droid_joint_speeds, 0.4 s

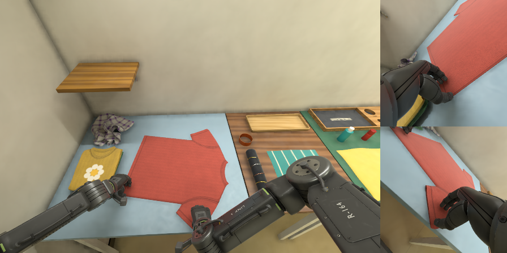R joints 64 13 -130 113 7 -80 119, 316 3 22, 0 0 -100, 98 22 0, 30, tips 12 18 105, 18 60 106, 3 61 105, -10 61 102, -23 63 92. L joints -6 54 -31 109 15 -44 47, 410 298 22, 0 0 -100, -100 4 0, 30, tips 12 -18 104, 18 -60 106, 3 -61 105, -10 -61 102, -23 -63 92. Torso joints 837. Base. Camera 133 9 708, 69 6 -72, 9 -100 0

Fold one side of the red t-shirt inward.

[-0.06, 0.00, 0.00, -0.08, -0.04, 0.05, -0.01, 0.63, 0.000, 0.000, 0.000, 0.000, 0.000, 0.000, 0.000, 0.000, 0.000, 0.000, 0.000, 0.000, 0.000, 0.000, 0.000, 0.03, -0.05, -0.02, -0.09, -0.01, 0.04, -0.03, 0.63, 0.000, 0.000, 0.000, 0.000, 0.000, 0.000, 0.000, 0.000, 0.000, 0.000, 0.000, 0.000, 0.000, 0.000, 0.000, 0.000, 0.000, 0.000, 0.000]
